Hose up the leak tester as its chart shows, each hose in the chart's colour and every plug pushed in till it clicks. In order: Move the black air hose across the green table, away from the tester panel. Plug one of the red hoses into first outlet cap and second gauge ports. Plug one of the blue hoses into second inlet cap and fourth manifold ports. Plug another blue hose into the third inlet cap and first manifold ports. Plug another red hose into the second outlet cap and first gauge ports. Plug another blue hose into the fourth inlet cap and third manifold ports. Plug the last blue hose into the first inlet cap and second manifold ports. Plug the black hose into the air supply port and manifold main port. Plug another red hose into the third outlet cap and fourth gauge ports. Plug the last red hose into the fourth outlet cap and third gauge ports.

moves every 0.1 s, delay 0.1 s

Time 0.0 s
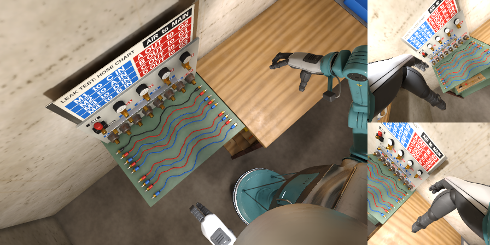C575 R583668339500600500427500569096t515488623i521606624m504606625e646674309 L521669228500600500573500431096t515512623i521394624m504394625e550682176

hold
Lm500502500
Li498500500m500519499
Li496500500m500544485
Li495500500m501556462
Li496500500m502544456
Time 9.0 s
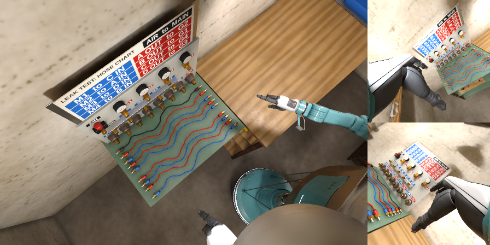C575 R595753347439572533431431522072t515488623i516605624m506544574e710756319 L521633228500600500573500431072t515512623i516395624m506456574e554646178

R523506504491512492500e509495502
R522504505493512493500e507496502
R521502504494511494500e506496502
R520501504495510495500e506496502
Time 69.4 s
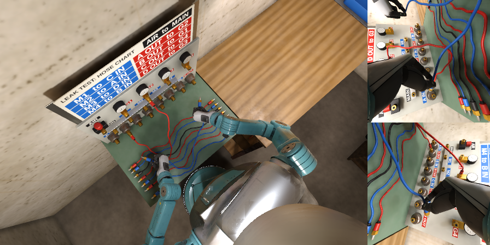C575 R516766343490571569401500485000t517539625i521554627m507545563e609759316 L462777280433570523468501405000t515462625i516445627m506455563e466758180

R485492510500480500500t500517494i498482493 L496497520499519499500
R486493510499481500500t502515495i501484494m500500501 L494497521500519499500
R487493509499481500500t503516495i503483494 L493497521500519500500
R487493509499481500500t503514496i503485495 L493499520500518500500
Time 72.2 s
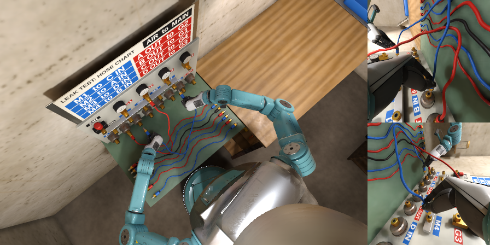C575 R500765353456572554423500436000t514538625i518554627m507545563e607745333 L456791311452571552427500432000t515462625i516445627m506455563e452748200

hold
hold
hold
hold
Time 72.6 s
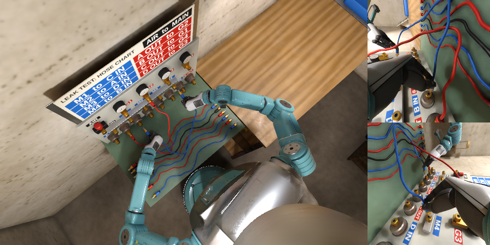C575 R500765353456572554423500436000t514538625i518554627m507545563e607745333 L456791311452571552427500432000t515462625i516445627m506455563e452748200

hold
hold
hold
hold
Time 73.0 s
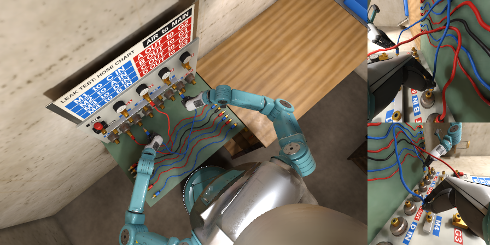C575 R500765353456572554423500436000t514538625i518554626m507545563e607745333 L456791311452571552427500432000t515462625i516445627m506455563e452748200

hold
hold
hold
hold
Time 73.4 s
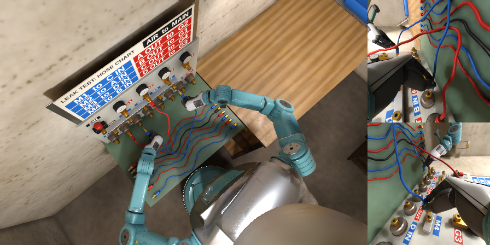C575 R500765353456572554423500436000t514538625i518554626m507545563e607745333 L456791311452571552427500432000t515462625i516445627m506455563e452748200

hold
hold
R498502502 L499499502
R496504503 L498497504
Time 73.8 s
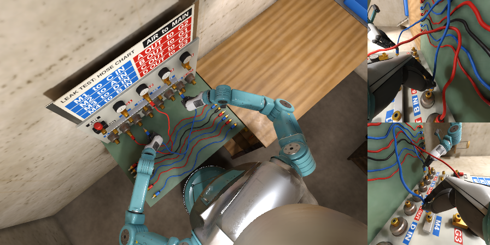C575 R500765353456572554423500436000t514538625i518554626m507545563e607745333 L456791311452571552427500432000t515462625i516445627m506455563e452748200

R494505504 L497497504
R495505503 L496497504
R496503503 L497498504
R497500503 L497499503
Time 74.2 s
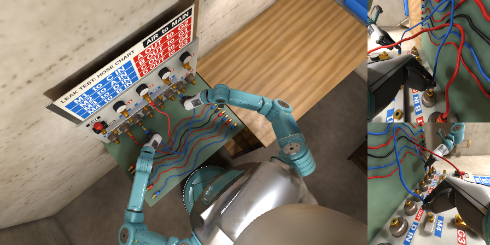C575 R498767354456572554423500436000t514538625i518554626m507545563e605745333 L454789313452571552427500432000t515462625i516445627m506455563e451747202

R498499503 L497500503
R498499503 L497500503
R498497503 L498500503
R499495502 L498500503
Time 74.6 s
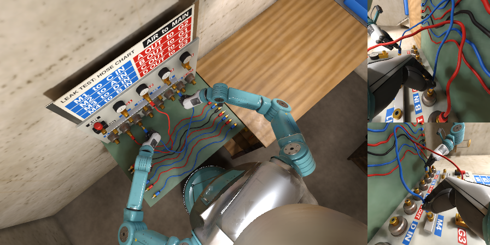C575 R497766356456572554423500436000t514538625i518554626m507545563e604745333 L453789314452571552427500432000t515462625i516445627m506455563e451747203

R501493501
R501492502
R500495502
hold
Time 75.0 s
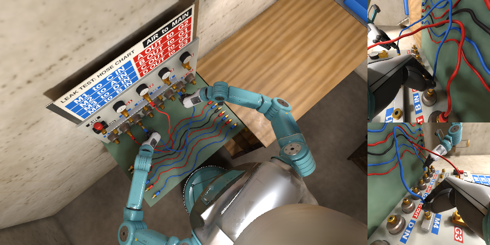C575 R497764356456572554423500436000t514537625i518554626m507545563e603744334 L453789314452571552427500432000t515462625i516445627m506455563e450747204

hold
Rt502517494i501484494
Rt502519493i501481493
Rt502521492i501480492 L499500501t503472488i505530486
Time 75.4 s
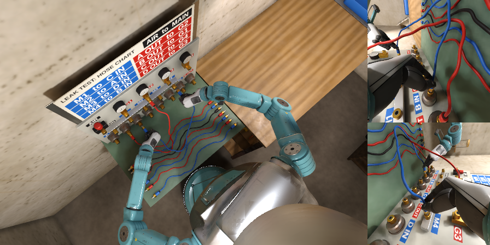C575 R497764356456572554423500436000t514537625i518554626m507545563e603744334 L453789314452571552427500432000t515462625i516445627m506455563e450747204

R499500502t501516495i500485495m500500502 L498500502t504470487i506531485
R498500503500499500500t499512497i495491497m500499503 L497500503
R497500504m500499504 L496500504t503470486i505532484
R495500506t501512496i499489496 L494500505
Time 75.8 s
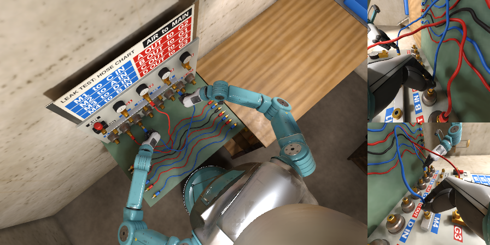C575 R497764356456572553423500436000t514537626i518554626m507544565e603743335 L453789314452571552427500432000t515462625i516445627m506455563e450747204

R494500509t502514496i501488496m500500502 L493500507
R494501510t502515495i502486495 L492500507i505532484
Rt500516495i502485495
Rt500517494i502484494
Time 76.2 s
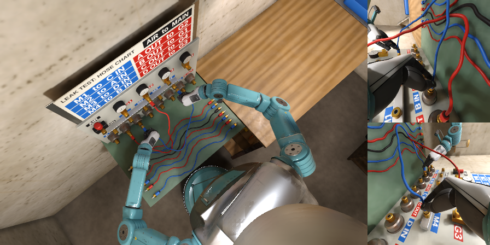C575 R496763358455572553424500436000t517536626i517554626m507544567e601743335 L451789316452571552427500432000t515462625i517445627m506455563e450746205

Rt500518494i502483494 L495500504
Rt500520493i503482493
Lt504466483i506536481
R499500502t500513495i502489496m500500502 L493500506t504463481i507538478
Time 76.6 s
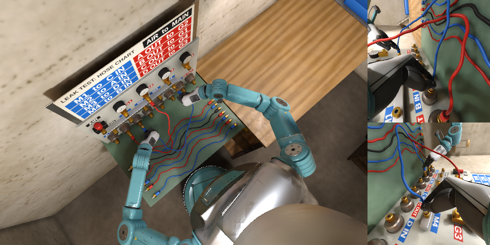C575 R496763358455572553424500436000t516536626i516554626m507544567e601743335 L451789316452571552427500432000t515462625i517445627m506455563e450746206

R500499500t499501498i500502499m500500505 L490500508t504462480i507539477
R500500500t499493499i499510499m500500506 L487498510
R500501500t500491499i499511499m500500505 L484496512
R501504499499499499500i499512499 L484497512
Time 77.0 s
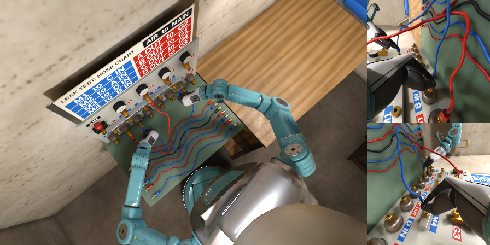C575 R496763358455572554423500436001t515535624i516558625m507544572e602743335 L450789317453572551426500432000t516462625i517445627m506455563e449745207

R503505498i499505500 L482496512
R501505500499499499500
R499503502 L482497512
hold
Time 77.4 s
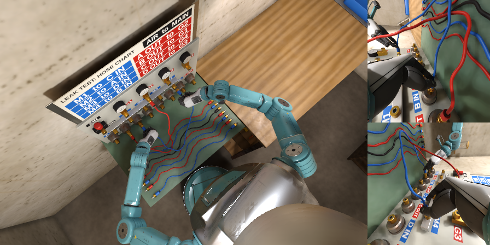C575 R498764356455572552424500435012t515528624i515566625m507544574e603743335 L450789317454573551426500433000t516462625i517445627m506455563e449744208

hold
hold
hold
R496503504
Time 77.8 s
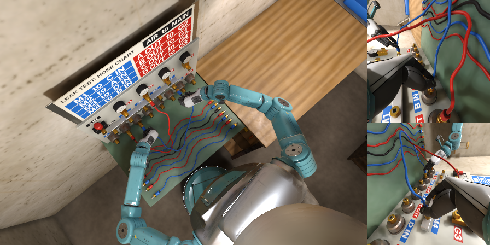C575 R498763356455572552424500435012t515528624i515566625m507544574e603743335 L450789317454573551426500433000t516462625i518445627m506455563e449744208

R495504505
R495504505
hold
hold
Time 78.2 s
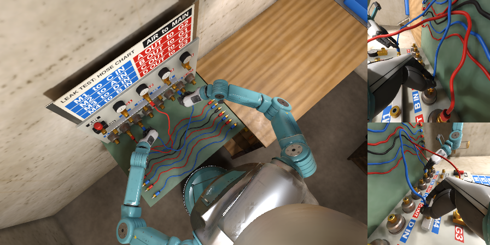C575 R497764357455572552424500435012t515528624i515566625m507544574e602743335 L450789317454573551426500433000t516462625i518445627m506455563e449744208

L483497511
R496503503t500505500i501495500 L489498507
R495503503 L496499502
R496502503 L499500500
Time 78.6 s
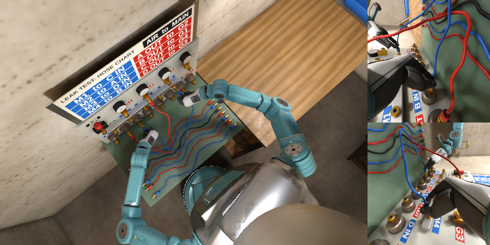C575 R497765357455573552424500435009t516530624i515564625m507544574e602743335 L450789317453572551426500432000t516462625i517445627m506455563e449745207

R498500502t499504500i500495500 L500500499t504463481i506539478
Rt499503500i500496500 Lt503473487i505529485m500500502
Rt500503500i500495500 Lt501493496i501508496m500501507
Rt500504500i500499500 Lt500507499i499492498m500500508
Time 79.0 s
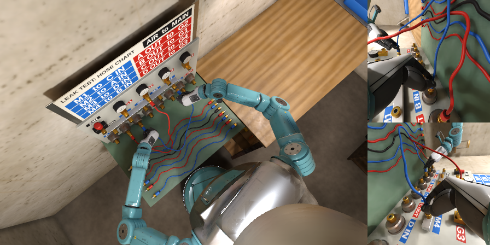C575 R496765358455573552424500435002t515534624i516559626m507544574e602743335 L450789317452571552427500432000t515462625i517445627m506455564e450746206

Rt501505498i501494498 Lt500510500i499490499m500500506
R498499501t501514495i502486494m500500497 Lt500510500i498490498m500500502
R497499503t501512496i502487495 L500501500i499493500m500500502
R495498507t501512496i502487495m500500497 Lt500502500i499498500m500500502
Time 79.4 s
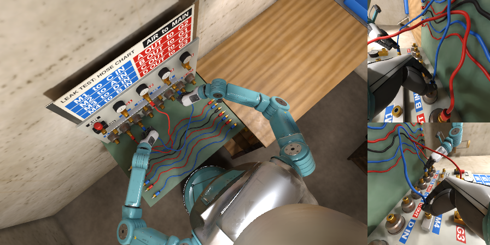C575 R496765358455573552424500435000t516537624i516556625m507544573e601743335 L450789317452571552427500432011t515471624i515435625m506456571e450746206

R494498511t501513496i503487495m500500497 Lt500499500i500501501
R492498515t500514495i502486495m500500497 Lm500500502
R491498519t499513496i502487496m500500497
R490498521t497507498i500493498m500500497
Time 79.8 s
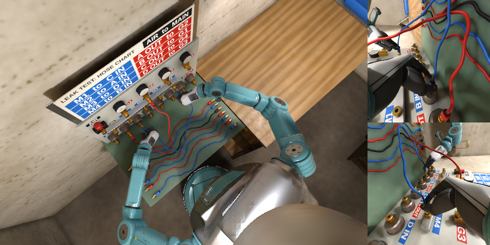C575 R495764359456574550425500434000t519536624i517556625m507544569e599742336 L451789316452571552427500432011t515471624i515435626m506456574e450746206

R490498524t497504499i500495499m500500499 Lm500501501
R492500521m500500501
Rt495505499m500500502
Rt497507498i501488496
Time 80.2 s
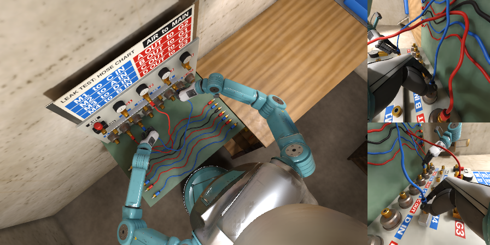C575 R491763364455573551425500434002t517536624i515561627m507544568e597741337 L450789317452571552427500432010t515471624i515435625m506457574e450746206

R502502504t499506498i502489497m500500502
hold
hold
hold
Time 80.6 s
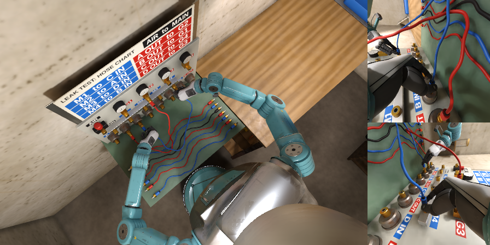C575 R491763364455573552425500434002t516536624i516562627m507544570e596741337 L450789317452571552427500432010t515471624i515435625m506457574e450746206

L500501501
L500501502
hold
hold
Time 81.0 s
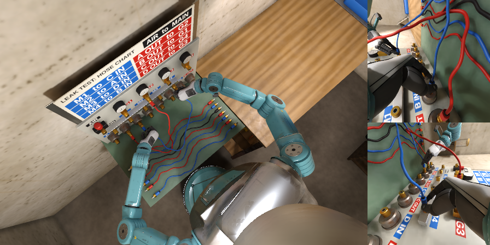C575 R491763364455573552425500434002t516536624i516562627m507544570e596741337 L450789317452571552427500432010t515471624i515435625m506457574e450746206

hold
R499504502
R498505501
R498505500
